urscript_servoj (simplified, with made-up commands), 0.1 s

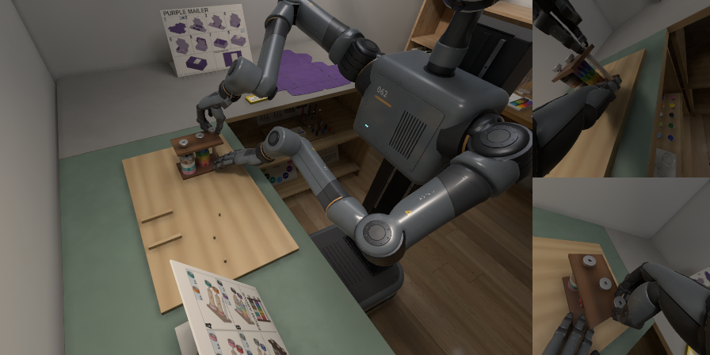R joints 99 95 -109 134 59 -80 115, 519 -326 140, 1 1 -100, 64 -77 0, 17, tips 16 29 123, 25 62 124, 6 62 124, -14 43 56. L joints 58 14 -78 101 25 -65 56, 446 -220 6, 4 -4 -100, -69 72 -6, 28, tips 58 -103 74, 33 -143 96, 6 -153 101, -22 -144 97. Torso joints 574. Base. Camera 707 388 660, -34 -62 -71, -90 44 5
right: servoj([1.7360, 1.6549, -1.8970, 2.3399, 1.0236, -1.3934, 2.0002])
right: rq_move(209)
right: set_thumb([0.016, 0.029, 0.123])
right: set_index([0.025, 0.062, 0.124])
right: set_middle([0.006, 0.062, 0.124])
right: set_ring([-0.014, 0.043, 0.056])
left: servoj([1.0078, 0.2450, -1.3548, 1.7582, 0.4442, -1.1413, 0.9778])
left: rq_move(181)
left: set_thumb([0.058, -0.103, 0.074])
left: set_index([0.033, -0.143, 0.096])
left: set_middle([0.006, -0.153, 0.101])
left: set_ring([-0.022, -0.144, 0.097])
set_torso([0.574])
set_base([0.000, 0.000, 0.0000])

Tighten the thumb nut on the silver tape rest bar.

right: servoj([1.7515, 1.4669, -1.8457, 2.1943, 1.2881, -1.6644, 2.4138])
right: rq_move(249)
right: set_thumb([0.018, 0.040, 0.120])
right: set_index([0.025, 0.057, 0.123])
right: set_middle([0.006, 0.057, 0.122])
left: servoj([1.0210, 0.2289, -1.3525, 1.7253, 0.5125, -1.1633, 0.9542])
left: rq_move(221)
left: set_thumb([0.059, -0.103, 0.074])
left: set_index([0.033, -0.144, 0.096])
left: set_middle([0.005, -0.137, 0.117])
set_base([0.000, 0.000, 0.0003])
